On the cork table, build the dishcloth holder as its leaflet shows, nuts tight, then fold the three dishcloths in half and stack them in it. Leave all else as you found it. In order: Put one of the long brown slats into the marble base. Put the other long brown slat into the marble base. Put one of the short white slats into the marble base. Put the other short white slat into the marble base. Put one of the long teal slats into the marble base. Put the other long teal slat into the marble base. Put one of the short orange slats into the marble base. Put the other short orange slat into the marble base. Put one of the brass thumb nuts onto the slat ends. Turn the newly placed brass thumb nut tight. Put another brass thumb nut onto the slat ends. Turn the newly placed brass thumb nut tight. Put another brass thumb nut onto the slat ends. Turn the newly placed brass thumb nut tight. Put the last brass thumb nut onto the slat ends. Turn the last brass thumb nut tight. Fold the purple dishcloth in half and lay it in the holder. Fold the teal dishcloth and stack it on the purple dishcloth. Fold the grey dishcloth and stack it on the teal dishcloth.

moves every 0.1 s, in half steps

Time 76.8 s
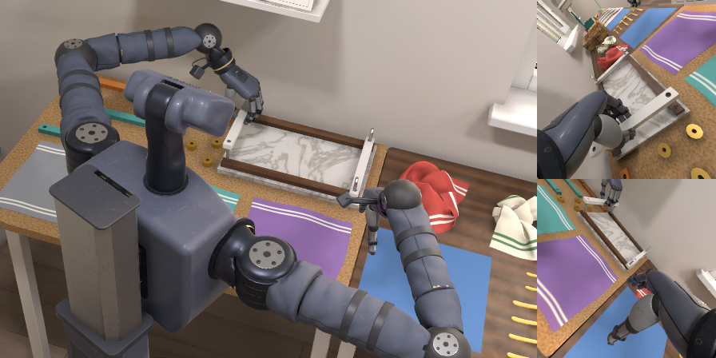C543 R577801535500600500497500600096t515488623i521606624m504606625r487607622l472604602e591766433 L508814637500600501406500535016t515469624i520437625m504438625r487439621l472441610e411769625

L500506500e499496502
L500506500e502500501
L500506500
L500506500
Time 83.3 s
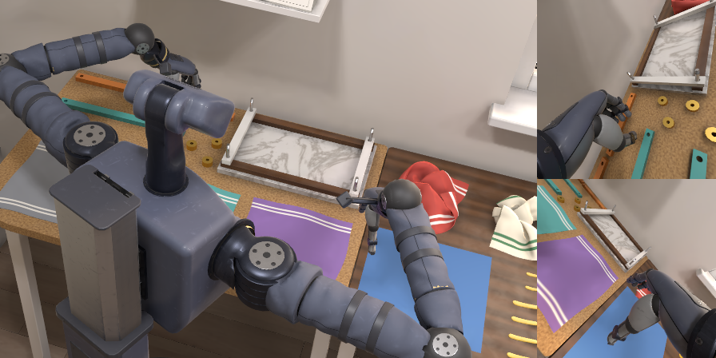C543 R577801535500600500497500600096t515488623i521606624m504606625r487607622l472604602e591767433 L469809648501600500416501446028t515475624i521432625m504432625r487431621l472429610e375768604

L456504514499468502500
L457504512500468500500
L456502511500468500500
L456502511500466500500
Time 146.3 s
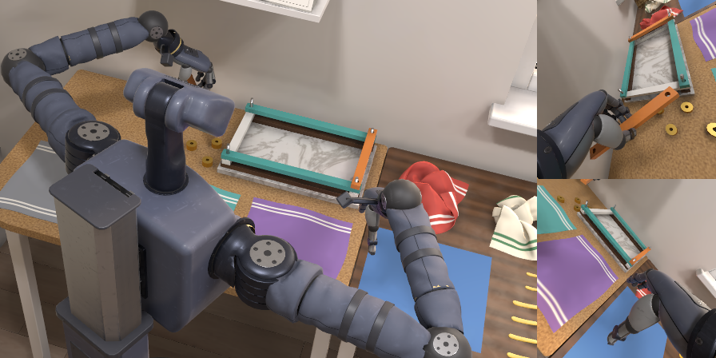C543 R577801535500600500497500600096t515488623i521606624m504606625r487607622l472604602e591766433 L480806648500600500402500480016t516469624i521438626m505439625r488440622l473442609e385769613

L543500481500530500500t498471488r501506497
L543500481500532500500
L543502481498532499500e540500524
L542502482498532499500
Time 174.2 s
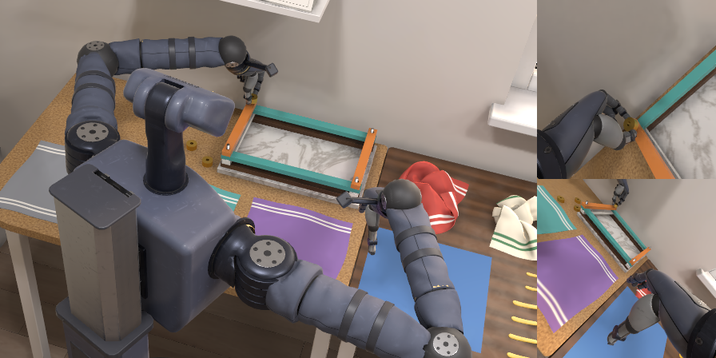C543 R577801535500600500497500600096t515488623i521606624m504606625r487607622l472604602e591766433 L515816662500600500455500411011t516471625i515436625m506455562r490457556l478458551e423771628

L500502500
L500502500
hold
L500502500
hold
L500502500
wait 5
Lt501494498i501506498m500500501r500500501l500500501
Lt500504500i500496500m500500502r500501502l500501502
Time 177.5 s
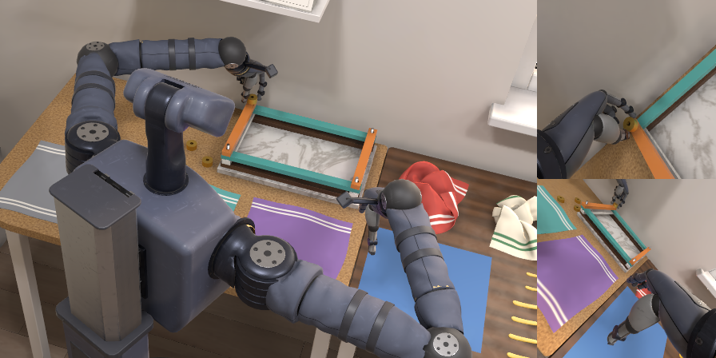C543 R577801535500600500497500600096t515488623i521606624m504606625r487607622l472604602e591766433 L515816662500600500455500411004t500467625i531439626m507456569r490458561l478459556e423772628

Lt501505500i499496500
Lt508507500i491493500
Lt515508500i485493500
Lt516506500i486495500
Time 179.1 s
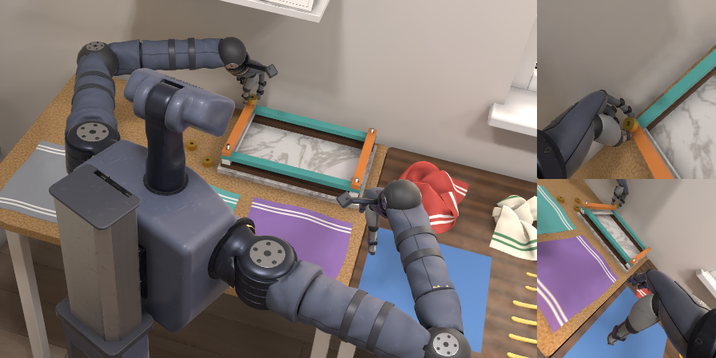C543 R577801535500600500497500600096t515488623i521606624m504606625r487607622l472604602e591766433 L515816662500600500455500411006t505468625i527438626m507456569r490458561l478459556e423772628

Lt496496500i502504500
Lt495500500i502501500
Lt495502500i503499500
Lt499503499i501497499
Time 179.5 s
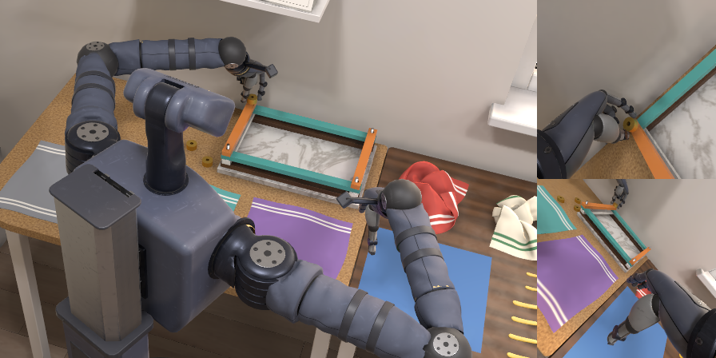C543 R577801535500600500497500600096t515488623i521606624m504606625r487607622l472604602e591766433 L515816662500600500455500411005t499467625i531439626m507456569r490458561l478459556e423772628

Lt506507500i495494500
Lt513508500i487492500
Lt516507500i484494500
Lt512502500i489499500
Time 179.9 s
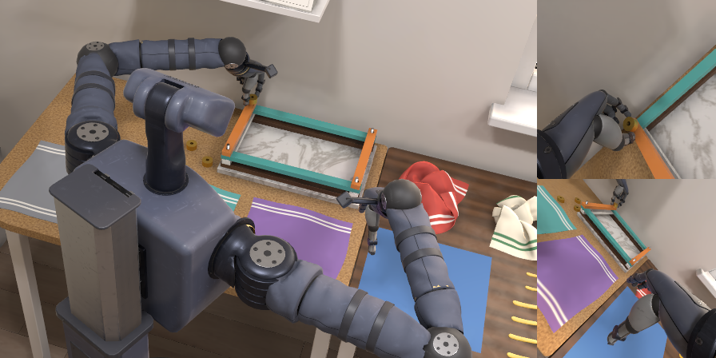C543 R577801535500600500497500600096t515488623i521606624m504606625r487607622l472604602e591766433 L515816662500600500455500411016t513475625i517431626m507456569r490458561l478459556e423772628

Lt507494499i496507499
Lt502487498i501514498
Lt501484497i502516497
Lt497486497i502515496
hold
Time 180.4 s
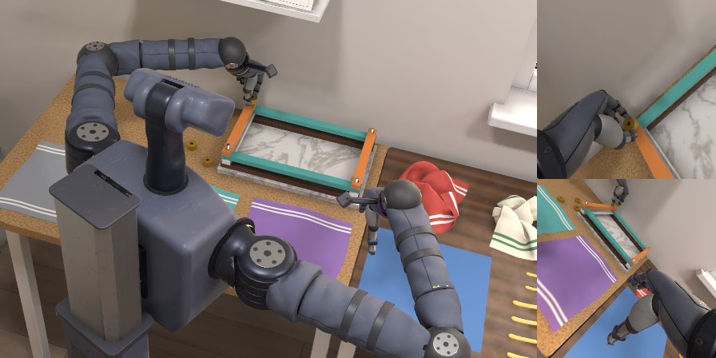C543 R577801535500600500497500600096t515488623i521606624m504606625r487607622l472604602e591766433 L515816662500600500455500411011t516472625i515435626m507456569r490458561l478459556e423772628

Lt497486496i504515495
Lt497485496i505515495
Lt496484496i505515495
Lt496483496i504516495
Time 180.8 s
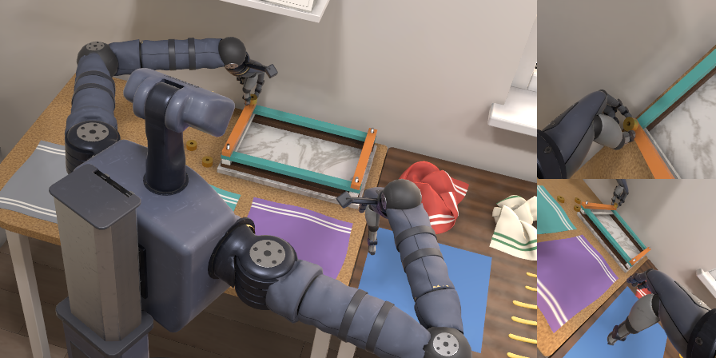C543 R577801535500600500497500600096t515488623i521606624m504606625r487607622l472604602e591766433 L515816662500600500455500411010t512471625i520436626m507456569r490458561l478459556e423772628

Lt497482497i502516495
Lt499482497i501517495
Lt502483498
Lt496498500i503503500
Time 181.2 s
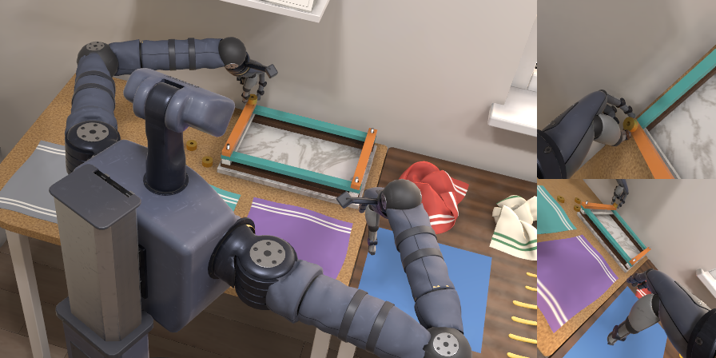C543 R577801535500600500497500600096t515488623i521606624m504606625r487607622l472604602e591766433 L515816662500600500455500411003t503466624i528440626m507456569r490458561l478459556e423772628

Lt495502500i504499500
Lt497503500i503498500
Lt502506500i497495500
Lt510508500i490493500
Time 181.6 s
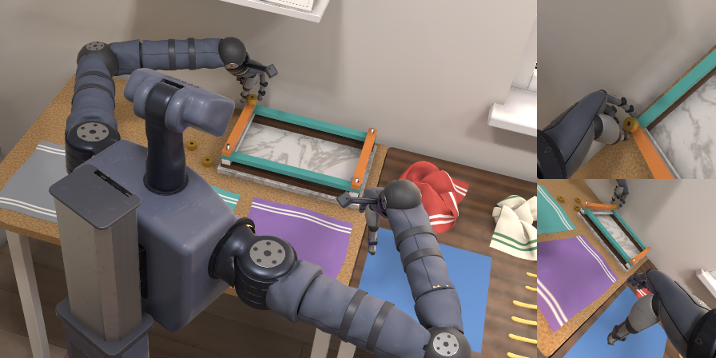C543 R577801535500600500497500600096t515488623i521606624m504606625r487607622l472604602e591766433 L515816662500600500455500411007t500469625i531438626m507456569r490458561l478459556e423772628

Lt516507500i485493500
Lt515504500i487497500
Lt509497499i493503499
Lt504490498i499511498
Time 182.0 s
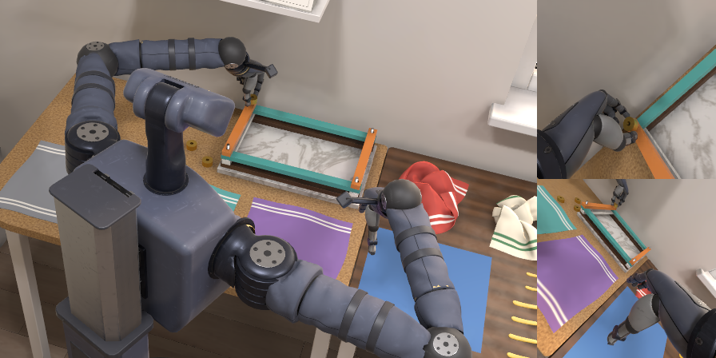C543 R577801535500600500497500600096t515488623i521606624m504606625r487607622l472604602e591766433 L515816662500600500455500411015t517474625i515432626m507456569r490458561l478459556e423772628

Lt501485497i502516497
L500500500t497486497i502515497
Lt497486497i502514496
Lt497486497i503514496
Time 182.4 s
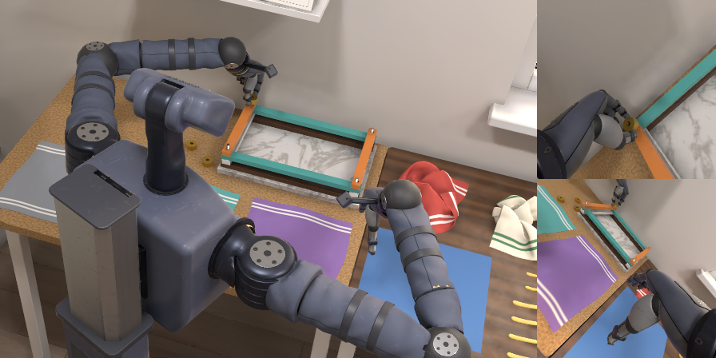C543 R577801535500600500497500600096t515488623i521606624m504606625r487607622l472604602e591766433 L515816662500600500455500411011t516472625i516435626m507456569r490458561l478459556e423772628

Lt496485496i504515495
Lt496484496i505515495
Lt496483496i504516495
Lt497482497i503516495
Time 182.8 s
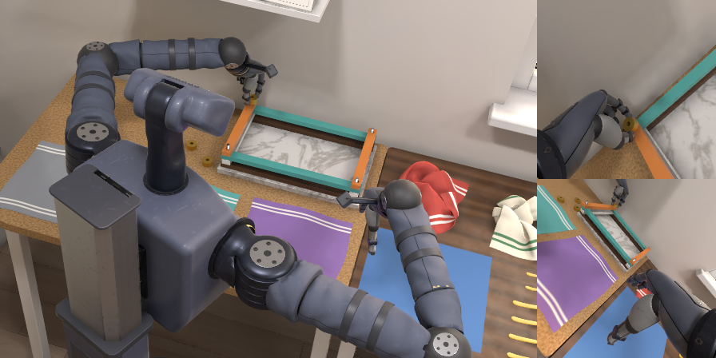C543 R577801535500600500497500600096t515488623i521606624m504606625r487607622l472604602e591766433 L515816662500600500455500411010t510471625i522436626m507456569r490458561l478459556e423772628

Lt499482497i501517495
Lt501482498
Lt496497500i503504500
Lt495500500i504501500
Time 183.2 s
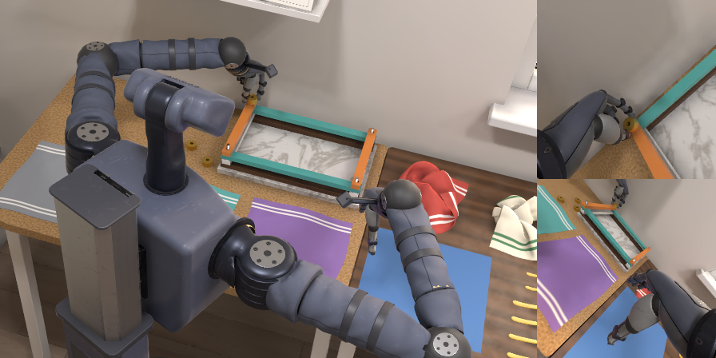C543 R577801535500600500497500600096t515488623i521606624m504606625r487607622l472604602e591766433 L515816662500600500455500411004t502466625i528439626m507456569r490458561l478459556e423772628

Lt496502500i504500500
Lt500504500i500497500
Lt507507500i493493500
Lt514508500i486492500
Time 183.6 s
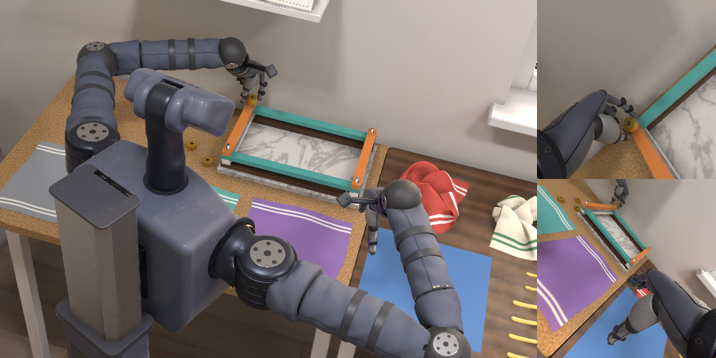C543 R577801535500600500497500600096t515488623i521606624m504606625r487607622l472604602e591766433 L515817662500600500455500411008t501469625i529436626m507456569r490458561l478459556e423772628

Lt516506500i485494500
Lt512501499i491500499
Lt506493498i497508498
Lt502486497i501515497
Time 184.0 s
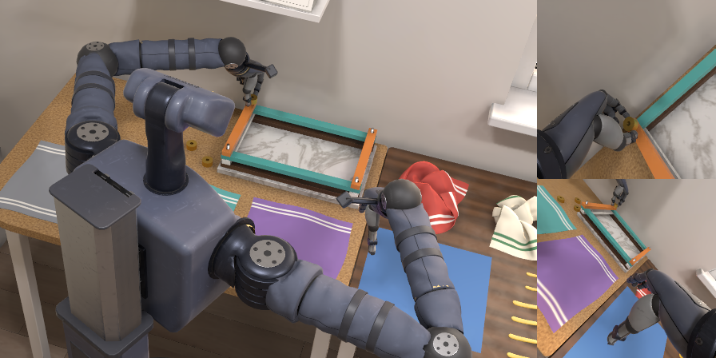C543 R577801535500600500497500600096t515488623i521606624m504606625r487607622l472604602e591766433 L515817662500600500455500411014t517473624i515433625m507456569r490458561l478459556e423772628

Lt501485497i502515497
Lt497486497i502514497
Li503514496
Lt496486497i503514496
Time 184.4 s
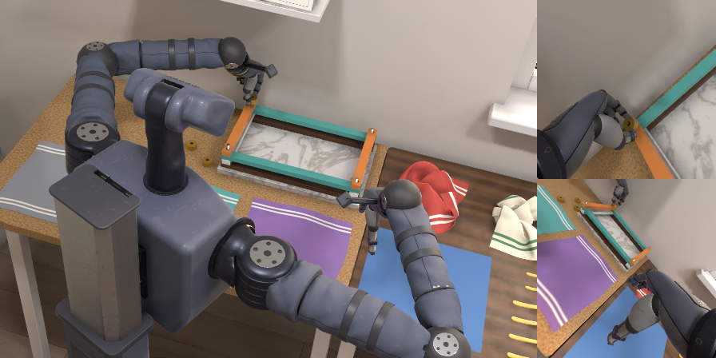C543 R577801535500600500497500600096t515488623i521606624m504606625r487607622l472604602e591766433 L515816662500600500455500411011t516472625i516435626m507456569r490458561l478459556e423772628

Lt496485496i505515495
Lt496484496
Lt496483497i504516496
Lt498482497i502516495
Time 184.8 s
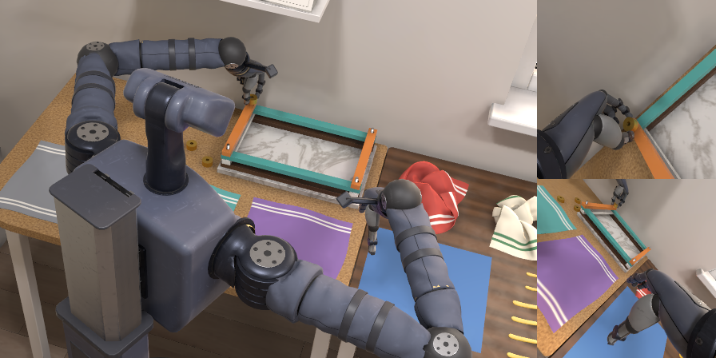C543 R577801535500600500497500600096t515488623i521606624m504606625r487607622l472604602e591766433 L515816662500600500455500411009t509471625i523437626m507456569r490458561l478459556e423772628

Lt500482498i501517496
Lt502483497
Lt496499500i503502500
Lt495502500i504499500
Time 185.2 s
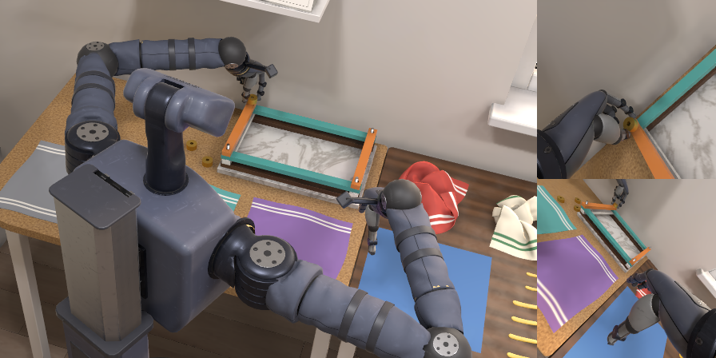C543 R577801535500600500497500600096t515488623i521606624m504606625r487607622l472604602e591766433 L515816662500600500455500411003t502466625i529440626m507456569r490458561l478459556e423772628

L500502500t497503500i502497499
Lt503506500i496494500
Lt512508500i489492500
Lt516507500i484493500
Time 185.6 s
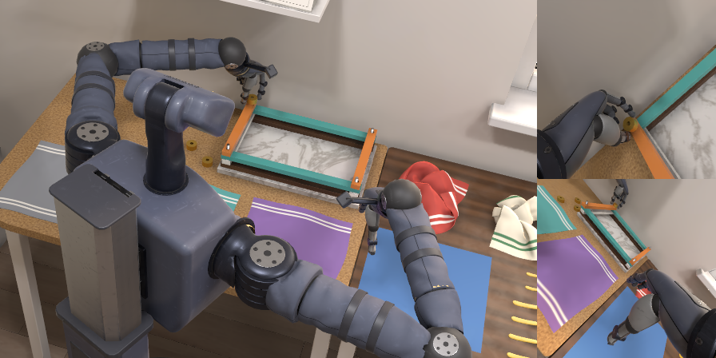C543 R577801535500600500497500600096t515488623i521606624m504606625r487607622l472604602e591766433 L515817662500600500455500411011t504471625i527434626m507456569r490458561l478459556e423772628

Lt514503499i488498499
Lt508496499i494505499
Lt503488498i500512498
Lt501484497i502516497
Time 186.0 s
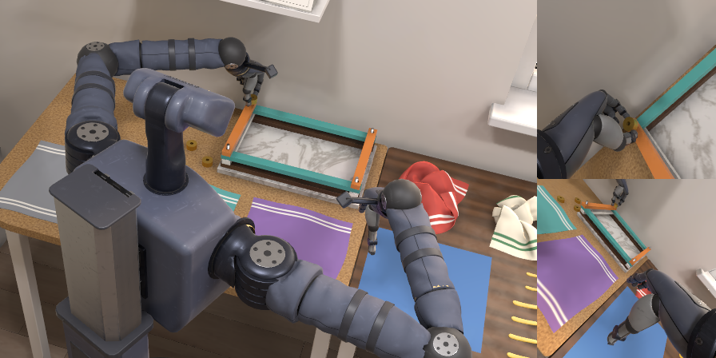C543 R577801535500600500497500600096t515488623i521606624m504606625r487607622l472604602e591766433 L515817662500600500455500411013t517473624i515434625m507456569r490458561l478459556e423772628

Lt497486497
Li502514496
Lt497486497i503515496
Lt496485496i504515495
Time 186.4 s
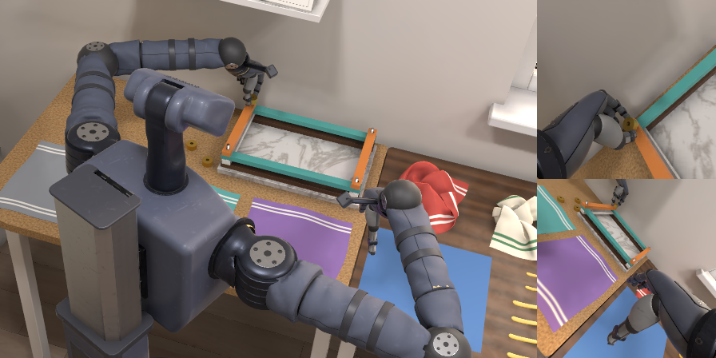C543 R577801535500600500497500600096t515488623i521606624m504606625r487607622l472604602e591766433 L515817662500600500455500411011t515472625i516435626m507456569r490458561l478459556e423772628

Lt496484496i505515495
Lt496483496i504516495
Lt497482497i503516496
Lt499482498i501517496
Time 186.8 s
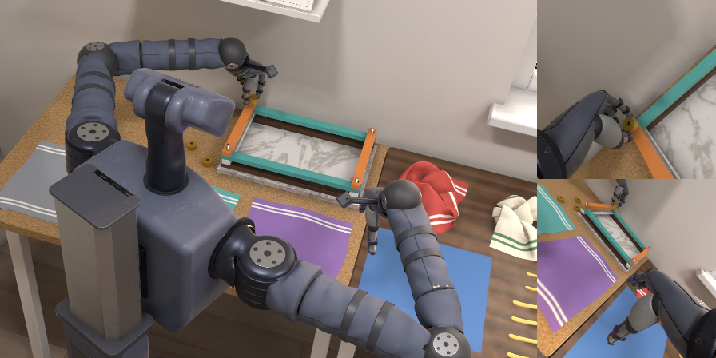C543 R577801535500600500497500600096t515488623i521606624m504606625r487607622l472604602e591766433 L515817662500600500455500411008t507470625i524437626m507456569r490458561l478459556e423772628

Lt502482498
Lt496497499i503503499
Lt495501499i504500499
Li504499499
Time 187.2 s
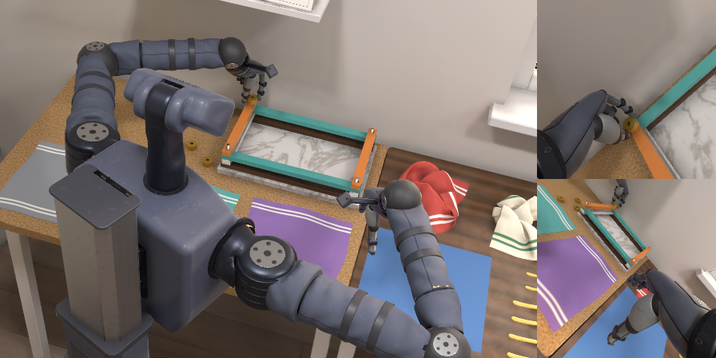C543 R577801535500600500497500600096t515488623i521606624m504606625r487607622l472604602e591766433 L515817662500600500455500411004t501467624i529439626m507456569r490458561l478459556e423772628

Lt501505500i500496500
Lt508508500i492493500
Lt515508500i486493500
Lt516505500i486495500
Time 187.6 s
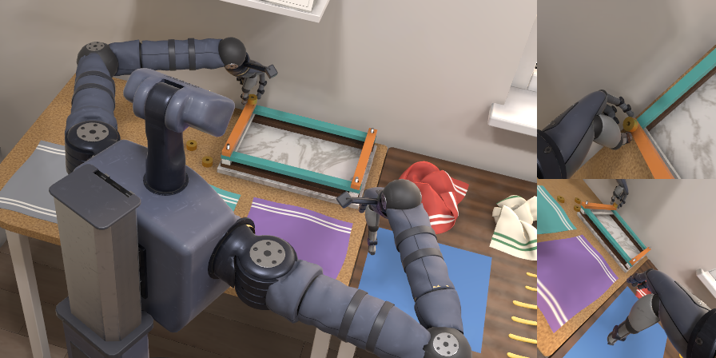C543 R577801535500600500497500600096t515488623i521606624m504606625r487607622l472604602e591766433 L515817662500600500455500411014t507473624i524433626m507456569r490458561l478459556e423772628

Lt510499500i491502500
Lt504491499i497510499
Lt501485497i501516497
Lt498485497i503515496
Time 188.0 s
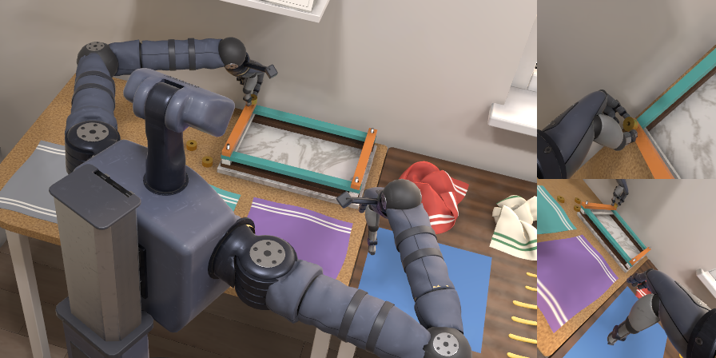C543 R577801535500600500497500600096t515488623i521606624m504606625r487607622l472604602e591766433 L515817662500600500455500411012t516472624i515435626m507456569r490458561l478459556e423772628

Lt497486497
Li503514496
Lt497485496i503514495
Lt496484496i504515495
